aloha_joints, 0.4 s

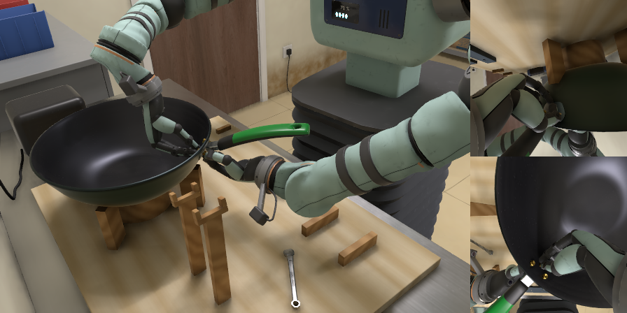R joints 74 38 -61 74 134 -103 132, 497 -48 1005, -51 72 -47, 30 -36 -88, 0, tips 10 38 103, 18 43 105, 4 44 105. L joints 77 41 -108 92 -102 -47 57, 485 -36 996, 49 -73 48, 35 67 66, 0, tips 17 -30 91, 17 -46 92, 5 -37 57. Torso joints 301. Base. Camera 831 484 1397, -52 -65 -56, -75 66 -7
[1.346, 0.721, -1.885, 1.597, -1.782, -0.813, 0.997, 0.00, 0.017, -0.030, 0.091, 0.017, -0.046, 0.092, 0.005, -0.037, 0.057, 1.288, 0.670, -1.062, 1.287, 2.334, -1.797, 2.305, 0.00, 0.010, 0.038, 0.103, 0.018, 0.043, 0.105, 0.004, 0.044, 0.105, 0.301, 0.000, 0.000, 0.000]

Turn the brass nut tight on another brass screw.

[1.351, 0.712, -1.893, 1.570, -1.805, -0.873, 1.139, 0.04, 0.017, -0.026, 0.091, 0.015, -0.049, 0.092, 0.005, -0.037, 0.057, 1.287, 0.666, -1.064, 1.290, 2.329, -1.791, 2.309, 0.00, 0.013, 0.041, 0.102, 0.017, 0.041, 0.104, 0.004, 0.043, 0.105, 0.301, 0.000, 0.000, 0.000]
